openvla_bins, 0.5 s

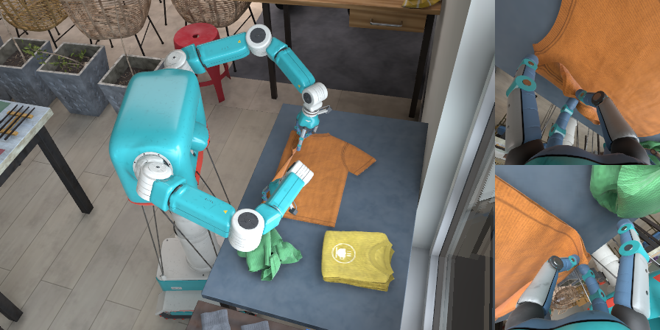R 75 126 1653, -43 45 78, -85 -50 -17, 0, tips 0 -5 123, 75 0 122, 0 8 124, -75 0 122. L 218 -117 1802, -9 62 78, 94 31 -14, 0, tips 0 5 123, 75 0 122, 0 -7 123, -76 0 122. Base. Camera 1369, -12 -66 -74

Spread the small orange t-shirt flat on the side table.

134 135 134 135 111 142 0 128 128 128 128 128 128 128 128 128 128 128 128 153 153 145 131 121 134 0 128 128 128 128 128 128 128 128 128 128 128 128 128 128 128
